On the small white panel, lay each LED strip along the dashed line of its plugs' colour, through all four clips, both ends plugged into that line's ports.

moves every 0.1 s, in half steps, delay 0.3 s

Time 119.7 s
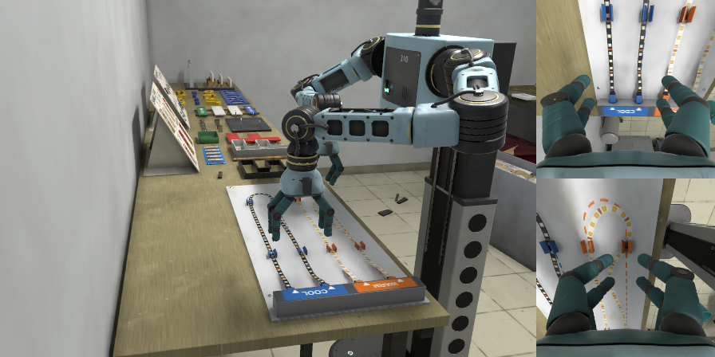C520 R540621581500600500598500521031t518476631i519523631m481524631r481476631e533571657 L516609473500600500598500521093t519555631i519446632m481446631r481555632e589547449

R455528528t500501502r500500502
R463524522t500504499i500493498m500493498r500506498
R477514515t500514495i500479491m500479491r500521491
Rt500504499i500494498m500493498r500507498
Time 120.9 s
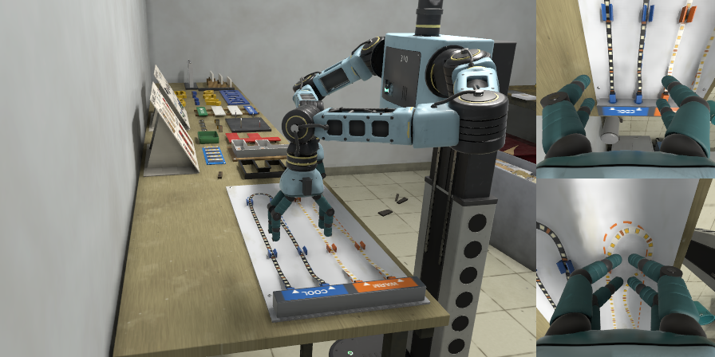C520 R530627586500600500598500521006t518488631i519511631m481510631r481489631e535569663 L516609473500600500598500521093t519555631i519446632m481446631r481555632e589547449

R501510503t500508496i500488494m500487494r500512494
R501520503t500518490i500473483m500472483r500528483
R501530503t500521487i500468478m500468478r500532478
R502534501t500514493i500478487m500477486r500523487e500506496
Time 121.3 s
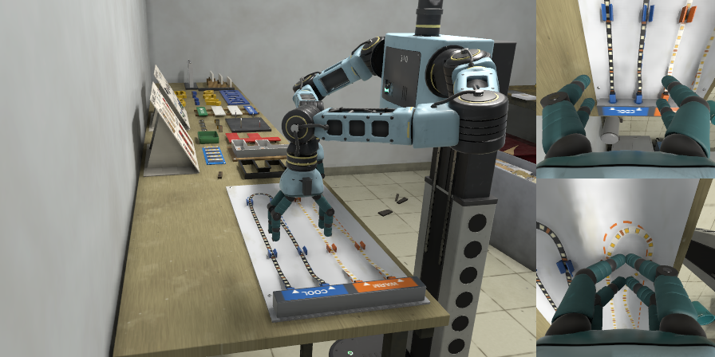C520 R530627586500600500598500521000t518493631i519507631m481507632r481493632e535569663 L516609473500600500598500521093t519555631i519446632m481446631r481555632e589547449

R502534501t500507496i500488493m500487492r500513493
R501530503t500500499i500498498m500497498r500503498
R499522513m500498498r500502498
R498512523t500500499i500498499
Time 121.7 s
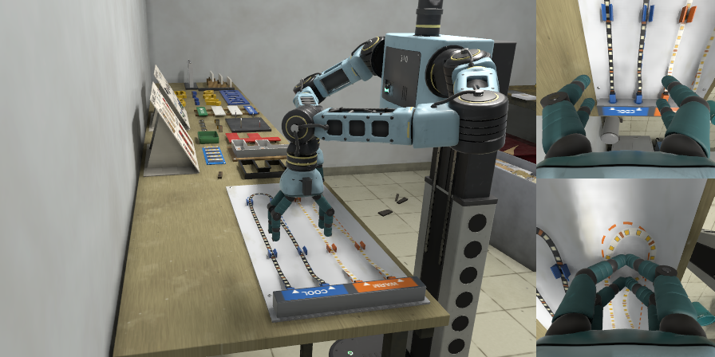C520 R530631586500600500598500521000t518495630i519505630m481504631r481495631e536570663 L516609473500600500598500521093t519555631i519446632m481446631r481555632e589547449

R497504531t500501500
R495504535
R493504536
R494504538t500512493i500482489m500481489r500519489
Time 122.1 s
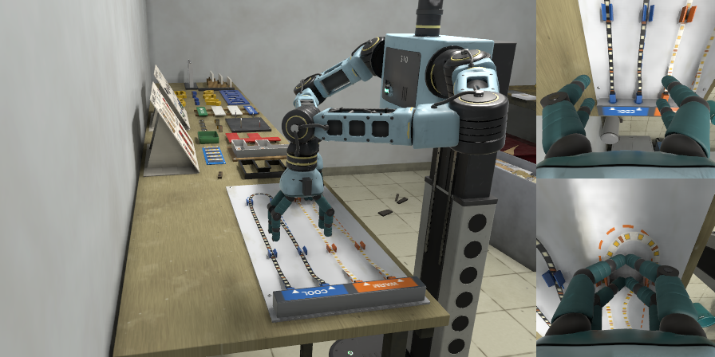C520 R529635587500600499598500521000t518493630i519506630m481506630r481493630e536570663 L516609473500600500598500521093t519555631i519446632m481446631r481555632e589547449

R494504538t500523486i500467476m500467475r500533475
R495500535t501528480i500461466m500461465r500540466
R498490521t501527482i500462467m500462466
R502476507t501526482i500463468m500462467r500538468
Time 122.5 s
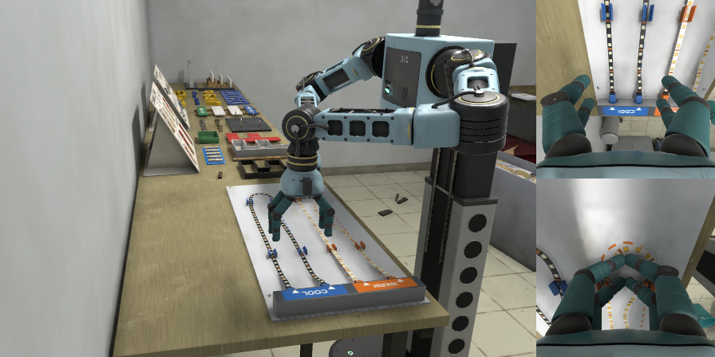C520 R528635592500600499598501521000t518494630i519505630m481505630r481494630e538568668 L516609473500600500598500521093t519555631i519446632m481446631r481555632e589547449

R504454489t501518489i500472479m500471479r500529479
R508436475t500503498i500492495m500492495r500509495
R510420463t500480502i500520502m500520502r500481502
R512414459t500489503i500511502m500511502r500490502
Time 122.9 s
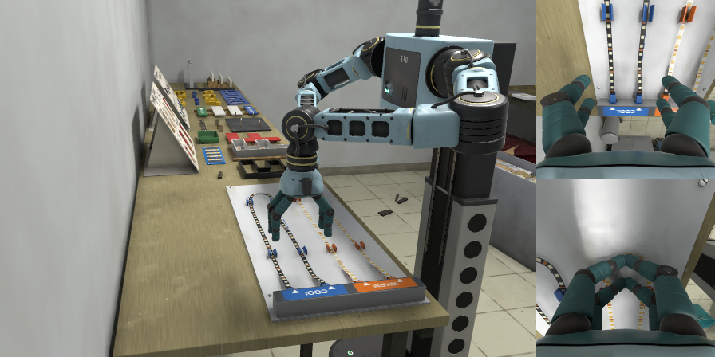C520 R528634596500600499598500521000t518495629i519504629m481504629r481495629e540566671 L516609473500600500598500521093t519555631i519446632m481446631r481555632e589547449

R509422465t500481502i500521502m500521502r500480502
R508440473t500480501i500523501m500523501r500477501
R507462483m500520500
hold
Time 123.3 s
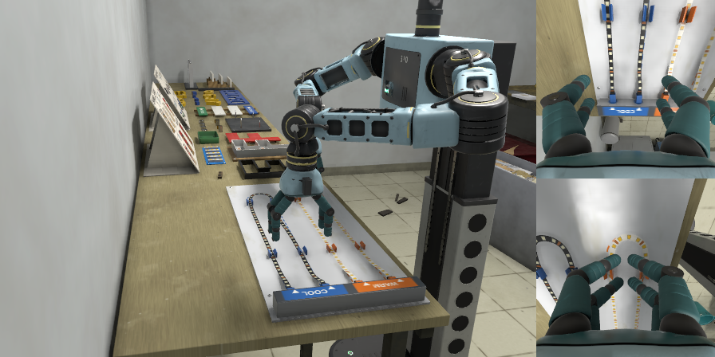C520 R529622591499600499598501521015t518483631i519514630m481514631r481486630e536565667 L516609473500600499598500521093t519555631i519446632m481446631r481555632e589547449

hold
R502498501
hold
hold
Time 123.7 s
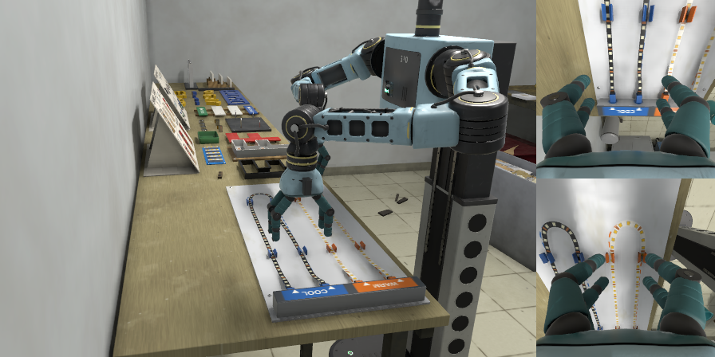C520 R529615587500600500598500521054t518464632i519534631m481535631r481465631e533564664 L516609473500600500598500521093t519555631i519446632m481446631r481555632e589547449

R486506499t500503499i500495499m500495499r500505499
R465512495t500510498i500485498m500485498r500515498
R437522491t500505500i500495500m500495500r500505500
R414530488t500505500i500495500m500495500r500505500
R396536485500500500500t500504501i500496501m500496501r500504501
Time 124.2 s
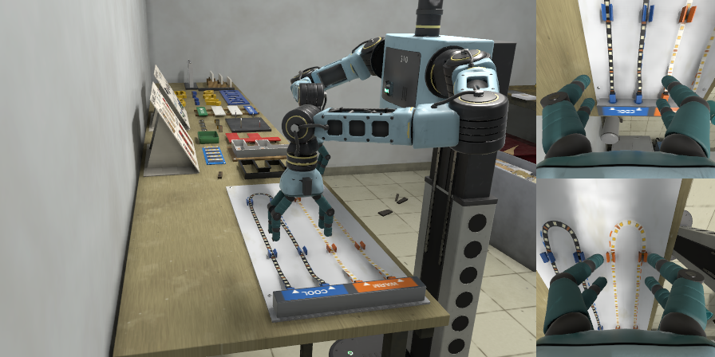C520 R528615587500600500598500521053t518465631i519534631m481535631r481465631e533564663 L516609473500600500598500521093t519555631i519446632m481446631r481555632e589547449

R384540485t500510500i500491500m500490500r500510500
R384540485t500507499i500490498m500490498r500510498
R390536485t500515495i500477492m500477492r500523492
R410530489t500504500i500496500m500496500r500504500
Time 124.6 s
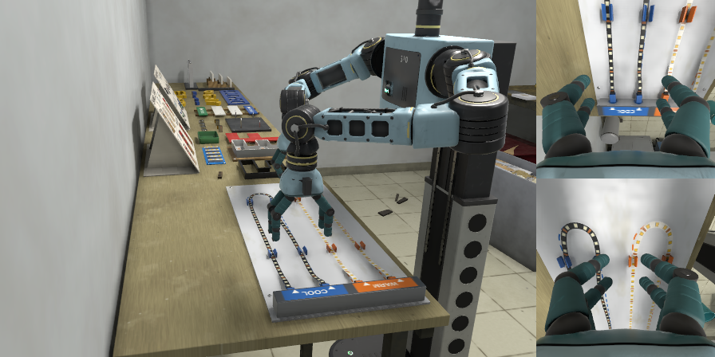C520 R515620585501600500598499521037t518473631i519526631m481527631r481474631e531565660 L516609473500600499598500521093t519555631i519446632m481446631r481555632e589547449

R433522491t500502501i500500502m500500502r500500502
R461512496t500496502i500505503m500505503r500495503
R481506499t500509497i500487495m500487495r500513495
Rt500501501i500502501m500501501r500498501
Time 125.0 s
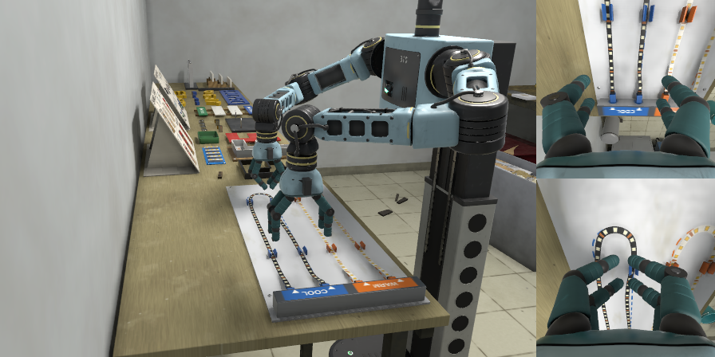C520 R498626582502600500598498521012t518484629i519512628m481512628r481488628e528565653 L516609473500600499598500521093t519555631i519446632m481446631r481555632e589547449

R499500502t500506498i500492497m500492497r500508497
Rt500500502i500502503m500502503r500498503
Rt500502501
Rt500501502i500501503m500501503r500500503
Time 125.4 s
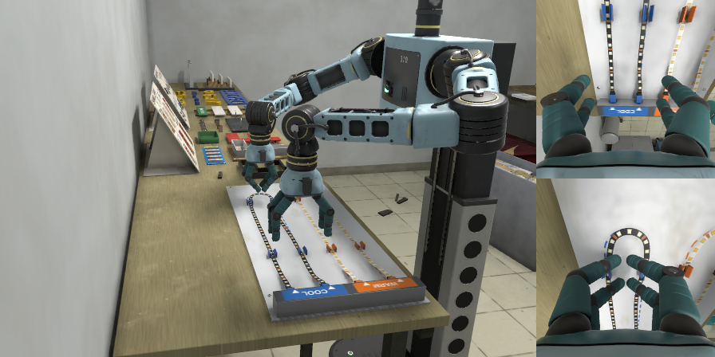C520 R494627581500600500598500521008t518486630i519510629m481510629r481490629e527566651 L516609473500600500598500521093t519555631i519446632m481446631r481555632e589547449

Rt500503500i500498501m500498501r500502501
Rt500505500i500496500m500496500r500504500
Rt500505500i500495500m500495500r500505500
Rt500504500i500495500m500495500
R501500503i500497499m500497499r500503499
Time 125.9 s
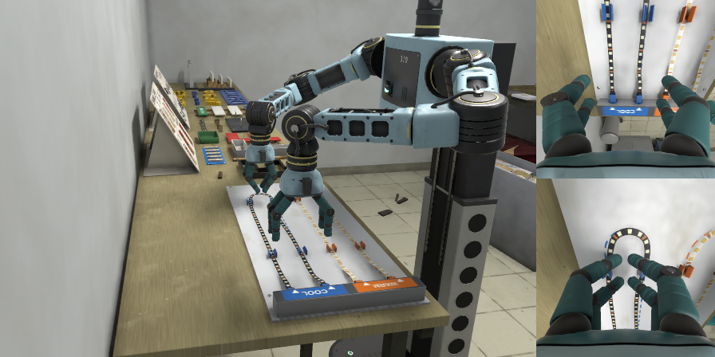C520 R494627581500600500598500521005t518488631i519510631m481510631r481490631e527566651 L516609473500600500598500521093t519555631i519446632m481446631r481555632e589547449

R501510503t500514493i500480488m500479488r500521488
R501520503t500518490i500474483m500473483r500527483
R502530501t500511495i500483492m500483491r500518491
R502534501t500503499i500494498m500494497r500507497
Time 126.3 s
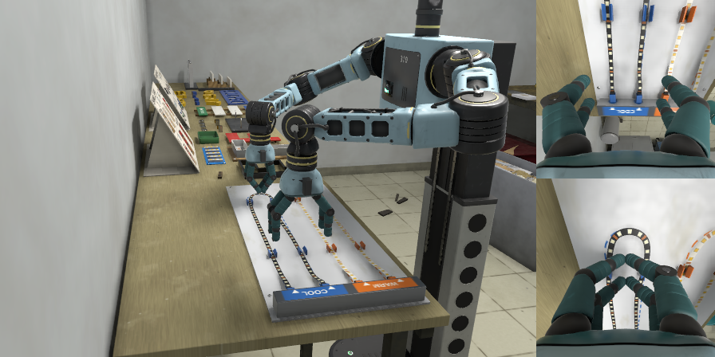C520 R494627581500600500598500521000t518493631i519506631m481507632r481493632e527566651 L516609473500600500598500521093t519555631i519446632m481446631r481555632e589547449

R502534501t500501499i500497498m500497498r500504498
R503530503t500501499i500497498r500504498
R500520511i500497498m500496498
R498510521m500496498r500504498
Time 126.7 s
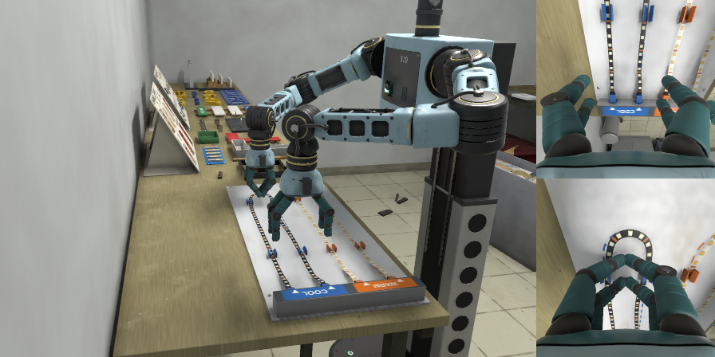C520 R494631581500600500598500521000t518494631i519505631m481505631r481494631e527567650 L516609473500600500598500521093t519555631i519446632m481446631r481555632e589547449

R497504531r500503498
R495504535t500512494i500481489m500480489r500519489
R494504536t500523486i500467475m500466475r500533475
R494502532t500528480i500461465m500460465r500540465
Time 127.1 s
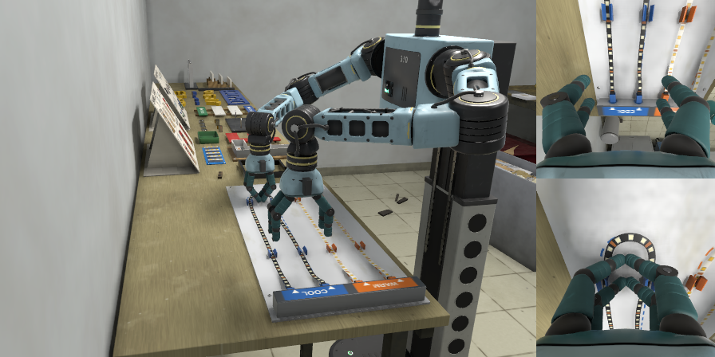C520 R493635582500600500598500521000t518493630i519506630m481507631r481494631e528568650 L516609473500600500598500521093t519555631i519446632m481446631r481555632e589547449

R496490520t500527481i500462466m500461466
R500476504t500526482i500462467m500462467r500538467
R505454487t500518489i500471479m500471479r500529479
R508434473t500504497i500491494m500490494r500509494
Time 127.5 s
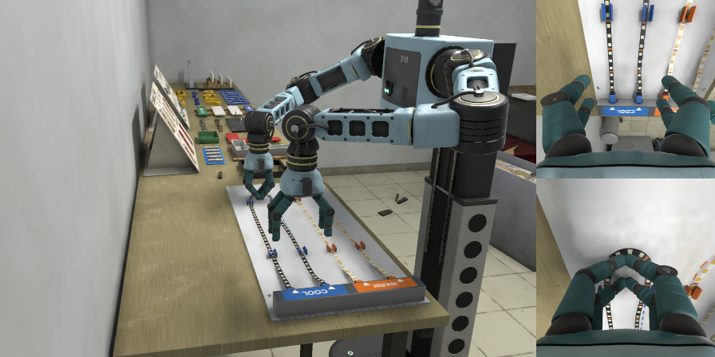C520 R492635587500600499598500521000t518495629i519504629m481505630r481496630e529567654 L516609473500600500598500521093t519555631i519446632m481446631r481555632e589547449

R509420465t500481502i500519501m500519501r500481501e478472479
R511414461t500489502i500511501m500510501r500490501
R509422465t500482502i500521502m500520502r500480502
R509438471t500479500i500524501m500523501r500477501
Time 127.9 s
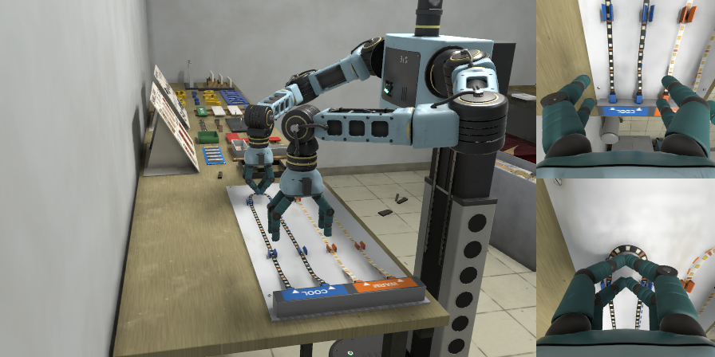C520 R493629586500600500598500521000t518494629i519504629m481505630r481495630e528566654 L516609473500600500598500521093t519555631i519446632m481446631r481555632e589547449

R507462483
hold
hold
Rr500497500
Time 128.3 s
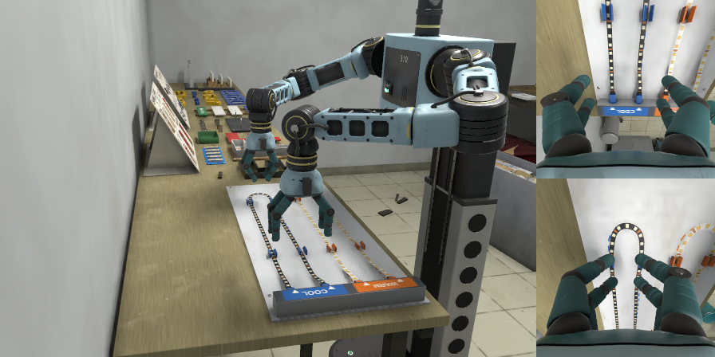C520 R494617580500600500598500521033t518474631i519524631m481524631r481477631e525561651 L516609473500600500598500521093t519555631i519446632m481446631r481555632e589547449

hold
hold
hold
hold
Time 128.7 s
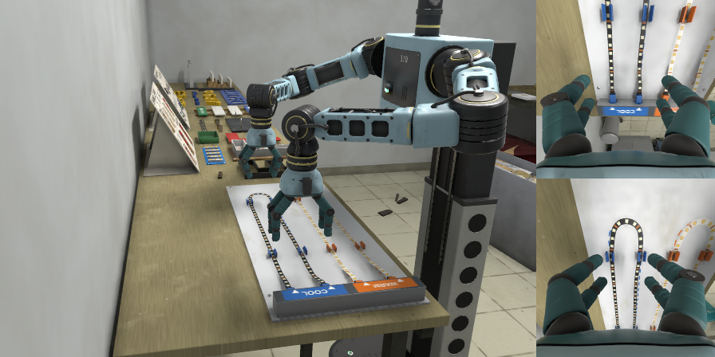C520 R494615579500600500598500521058t518463631i519537631m481536631r481464631e525561650 L516609473500600500598500521093t519555631i519446632m481446631r481555632e589547449

hold
hold
hold
hold
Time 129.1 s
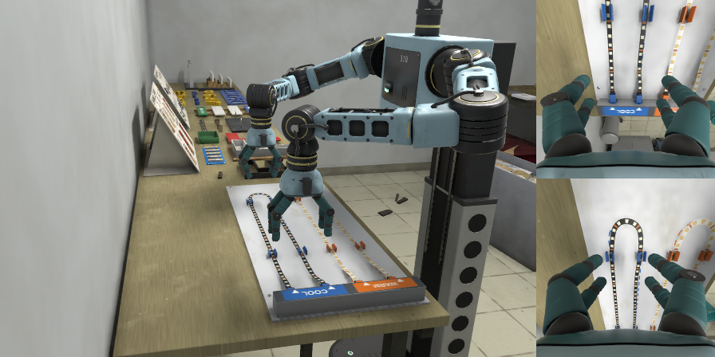C520 R494615579500600500598500521058t518463631i519537631m481536631r481463631e525561650 L516609473500600500598500521093t519555631i519446632m481446631r481555632e589547449

hold
hold
hold
hold
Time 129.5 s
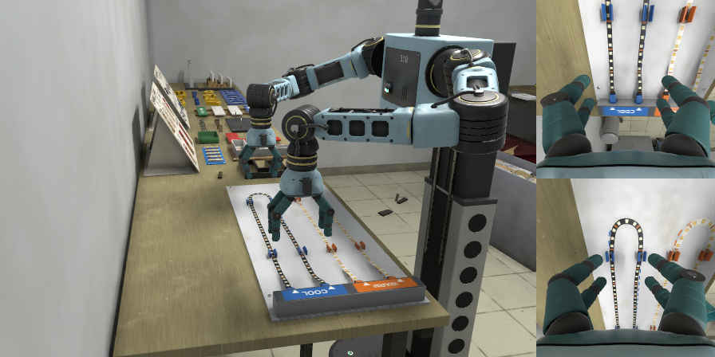C520 R494615579500600500598500521058t518463631i519537631m481536631r481463631e525561650 L516609473500600500598500521093t519555631i519446632m481446631r481555632e589547449

done
